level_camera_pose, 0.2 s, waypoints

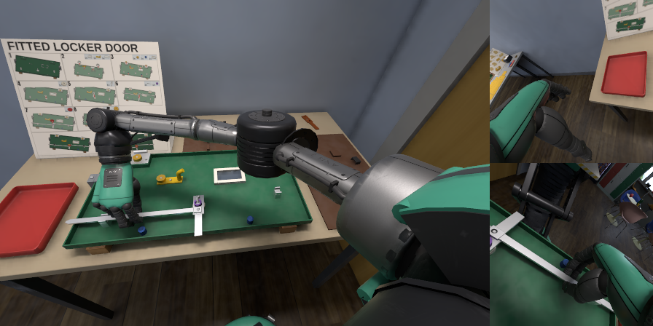R -239 440 256, 0 100 0, 14 0 -99, 8, tips 15 36 124, 23 59 125, 6 59 125, -10 43 56, -22 42 51. L -522 238 27, 0 100 1, 76 1 -65, 96, tips 15 12 123, 21 -106 124, 4 -106 125, -13 -107 122, -28 -104 102. Base. Head -30 40. Camera 498, 4 70 71, 100 -5 0
R440610314500600500514500401008t500500500i500500500m500500500r500500500l500500500 L369560257500600501576501435096t500500500i500500500m500500500r500500500l500500500 B500500500 E500500

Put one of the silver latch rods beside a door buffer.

R440609314500600500514500401010t500499500i500501500m500501500l501499501
